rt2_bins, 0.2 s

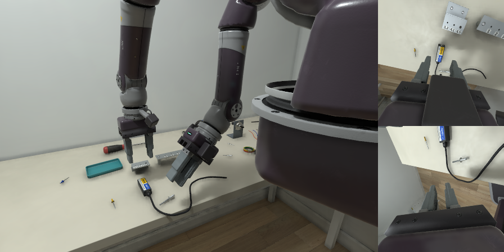R 353 108 902, 18 68 -71, -19 -69 -70, 23. L 508 114 912, 1 0 -100, -26 -97 0, 50. Base. Camera 46 375 1180, 66 -68 -33, -72 -69 -2

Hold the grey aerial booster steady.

1 128 128 128 128 128 128 193 128 128 128 128 128 128 119 128 128 128
